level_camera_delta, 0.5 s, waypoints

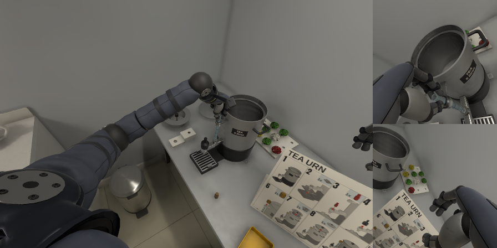R 398 311 210, 0 100 0, 33 0 94, 41, tips 15 19 124, 23 75 126, 6 75 126, -10 40 66, -22 39 60. L 135 464 498, 4 100 1, -71 4 -70, 6, tips 15 -35 124, 24 -56 126, 6 -57 125, -10 -42 57, -22 -41 52. Base. Camera 763, 0 71 70, 100 0 0

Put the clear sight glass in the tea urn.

Rt500500500r500500500l500500500 L501506501500500500494t501492498i499504499m501503499r500500500l500500500 B500500500
